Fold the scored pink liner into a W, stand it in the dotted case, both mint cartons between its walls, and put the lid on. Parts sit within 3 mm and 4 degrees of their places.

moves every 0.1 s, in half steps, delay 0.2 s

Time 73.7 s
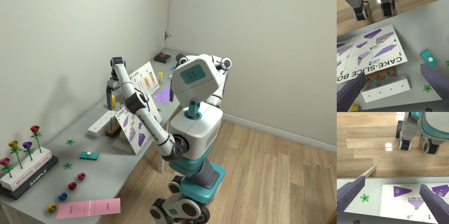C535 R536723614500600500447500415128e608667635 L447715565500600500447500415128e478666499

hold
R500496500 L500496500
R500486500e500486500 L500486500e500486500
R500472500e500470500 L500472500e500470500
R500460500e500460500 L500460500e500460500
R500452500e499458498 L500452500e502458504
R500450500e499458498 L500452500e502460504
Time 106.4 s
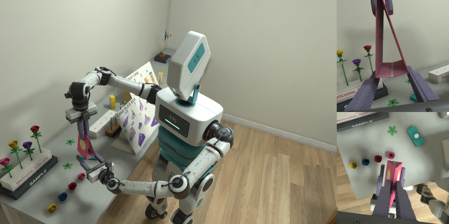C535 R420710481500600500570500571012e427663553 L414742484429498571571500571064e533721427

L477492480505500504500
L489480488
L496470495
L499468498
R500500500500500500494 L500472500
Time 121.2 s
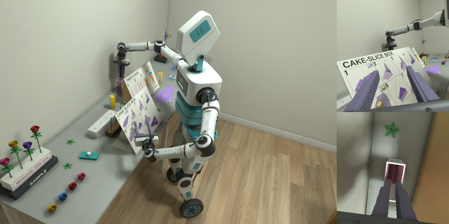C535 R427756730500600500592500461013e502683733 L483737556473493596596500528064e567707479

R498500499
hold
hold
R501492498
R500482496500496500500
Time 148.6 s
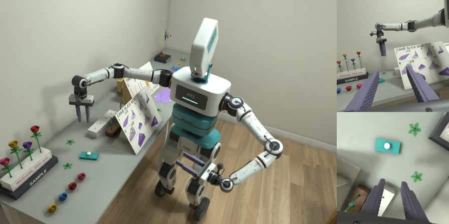C535 R399746551501600501400501509037e438687614 L540737487417493556556500583064e653707482

R518572451500536500500
R518570451500536500500
R518570451498536501500
R517570454498536501500
R515564462501532502500
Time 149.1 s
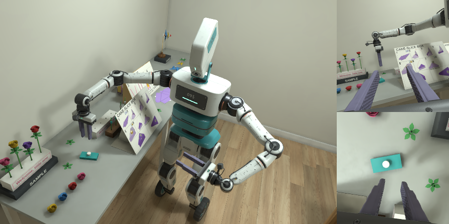C535 R404766537501600500409501542037e438694603 L540737487417493556556500583064e653707482

R510554471501526502500
R506538481498518501500
R504524489498512501500
R501512497
hold
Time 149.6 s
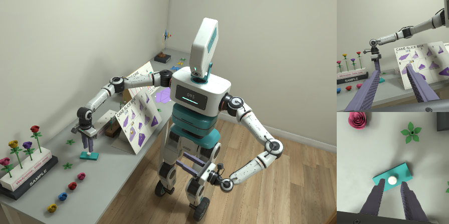C535 R407779530500600500421500561037e440700596 L540737487417493556556500583064e653707482

R500500500
hold
R500500500500500500497
R500508500
R500518500
R500530500
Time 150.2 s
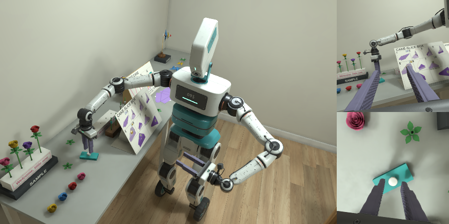C535 R407781530500600500421500562034e440700596 L540737487417493556556500583064e653707482

R500536500
R500532500
R498522501
R498512501
R500504500500500500486
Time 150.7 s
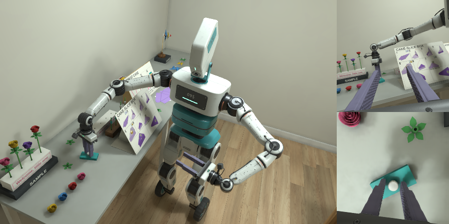C535 R407788530500600500421500562034e441704594 L540737487417493556556500583064e653707482

hold
R500502500
hold
hold
R502500499500500500496
hold
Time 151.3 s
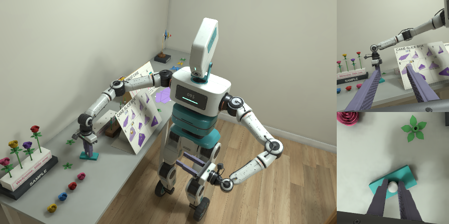C535 R407789530500600500421500562023e442704594 L540737487417493556556500583064e653707482

R500500500
hold
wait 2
R500494500
R498488501
R495478509500498500500
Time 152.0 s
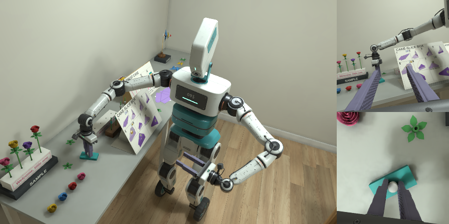C535 R407788530500600500421500561022e441704594 L540737487417493556556500583064e653707482

R491468522499496498500
R484456541499492498500
R477450558500488500500e486468558
R471446572500486500500
R467446583500484500500
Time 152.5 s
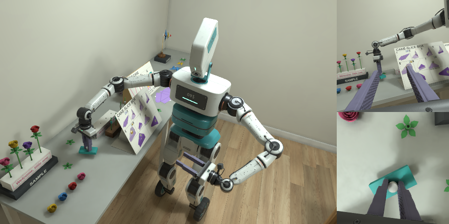C535 R403779538500600500418500557022e439699604 L540737487417493556556500583064e653707482

R468446589502482499500
R470450593502482499500
R475456595501482497500
R479462597499482498500
R483470602500484500500
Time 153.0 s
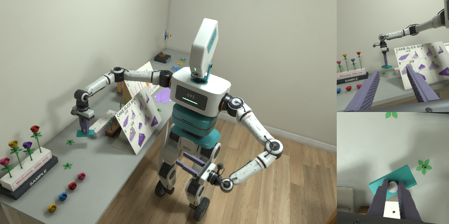C535 R394764562500600500409500542022e438693624 L540737486417493556556500583064e653707482

R488474606502484499500
R490476607502482499500
R494478605500482500500
R499482607500482500500
R505482606502484499500
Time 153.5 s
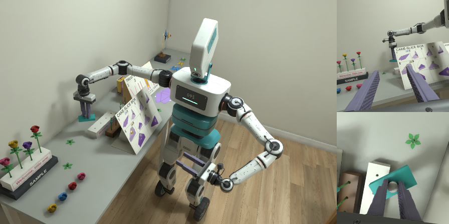C535 R391757591500600499404500526022e444691645 L540737487417493556556500583064e653707482

R514486607502484499500
R521488606502482499500
R525488606500482500500
R527490605500482500500
R530490606502484499500e554502556 Le501500502
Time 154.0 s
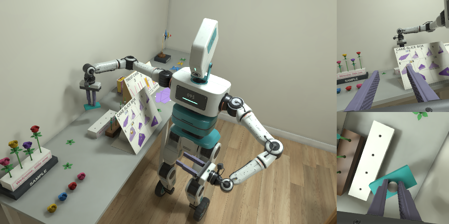C535 R395753624499600499400500508022e456690665 L540737487417493556556500583064e653707482

R528490607501484497500e553506550
R527492605499482498500e552504543
R528490607502482499500e552502539
R527488605502482499500e553500534
R527490605500482500500e548498530
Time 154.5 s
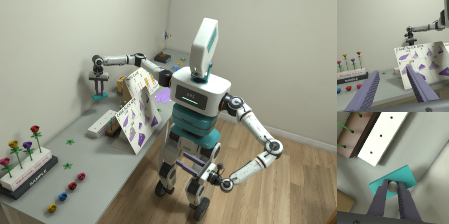C535 R403750653500600500400500491022e471691679 L540737487417493556556500583064e653707482

R528492607500482500500e546498526
R528492607502484499500e542498522
R530494606502484499500e537498517
R530498606503482501500e537498515
R530502606501482502500e534498515
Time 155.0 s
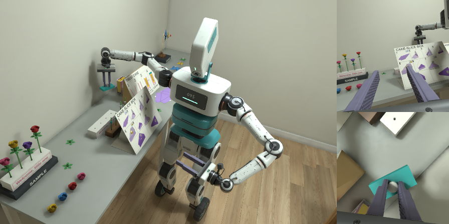C535 R409748679501600499403500477022e483691686 L540737487417493556556500583064e653707482

R531504605500482500500e524494508
R531504605502482499500e514498506
R531504605503482501500
R531504605503482501500
R532504602502482499500
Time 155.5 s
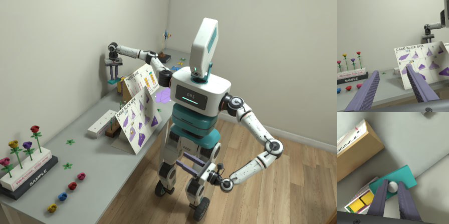C535 R418749711500600499409500459022e489690688 L540737487417493556556500583064e653707482

R527504591502484499500
R523504578503486501500
R517502556503490501500
R509502536502494499500
R502502517
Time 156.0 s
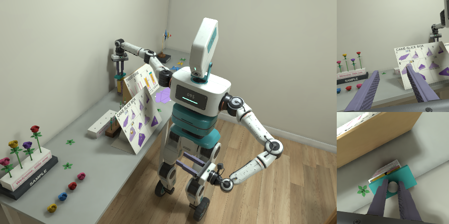C535 R425750731500600499414499449022e484688686 L540737487417493556556500583064e653707482

hold
hold
hold
R509502496498500510500
R515506490498500519500
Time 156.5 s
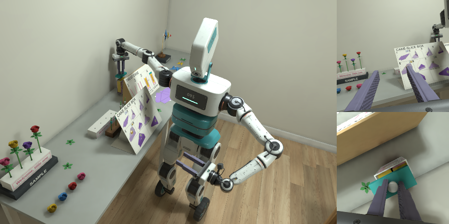C535 R425750733500600500415500448022e482688685 L540737487417493556556500583064e653707482

R522508489495500522500e595534529 Le500498500
R519512489494500521500
R511514490497500513500
R502514495
R496510497
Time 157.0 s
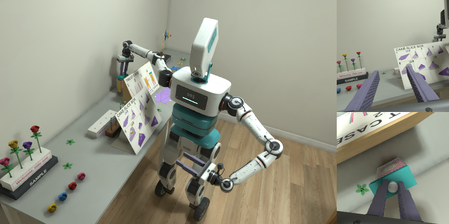C535 R429753731484599498416485448022e503695691 L540737487417493556556500583064e653707482

R492504497
R489502496499500498500
R489502496498500496500
R493504499497500490500
R496506500497498484500
